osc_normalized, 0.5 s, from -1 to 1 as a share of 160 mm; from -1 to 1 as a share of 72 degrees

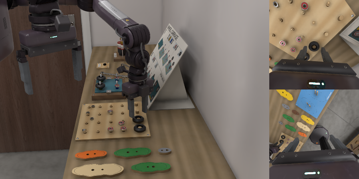R 373 -262 312, 0 0 -100, -74 -68 0, 110. L 546 115 41, 0 0 -100, 75 66 0, 50. Base. Camera 589 -913 571, -5 92 -39, 100 4 -2

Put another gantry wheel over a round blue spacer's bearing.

[0.000, 0.000, 0.000, 0.000, 0.000, 0.000, -1.00, 0.000, 0.001, -0.125, 0.000, 0.000, 0.000, 0.09, 0.000, 0.000, 0.000]
